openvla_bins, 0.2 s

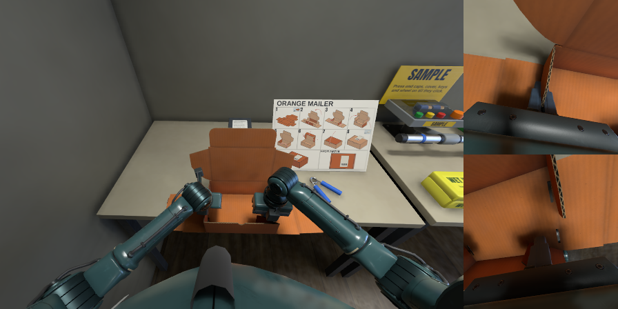R 109 219 621, -11 71 69, 99 10 6, 0. L -85 176 677, 3 32 95, 100 4 -5, 3. Base. Head -4 43. Camera 609, 0 -73 -68

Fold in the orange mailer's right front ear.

117 134 123 120 130 126 0 128 128 128 128 128 128 7 128 128 128 128 128
